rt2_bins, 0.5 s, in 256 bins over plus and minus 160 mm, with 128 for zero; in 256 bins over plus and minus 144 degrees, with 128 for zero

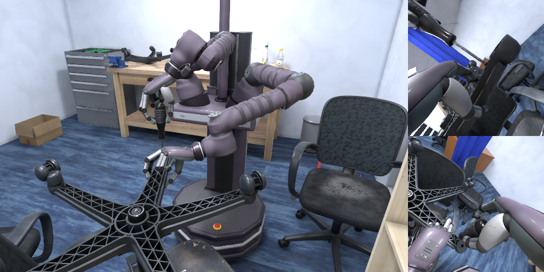R 650 -13 1066, -1 1 -100, 43 -90 -1, 27, tips 22 18 140, 24 60 140, 6 60 139, -9 37 57, -23 36 52. L 723 2 884, 46 -45 -77, -19 80 -57, 44, tips 15 -9 140, 25 -66 142, 6 -70 141, -9 -36 58, -23 -36 52. Camera 1365 404 1370, -86 -32 -41, -34 94 0

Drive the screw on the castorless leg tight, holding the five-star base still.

0 126 128 131 128 128 181 227 126 128 128 128 128 128 128 128 128 128 128 128 128 128 128 128 128 128 128 128 128 190 128 128 128 128 128 128 128 128 128 128 128 128 128 128 128
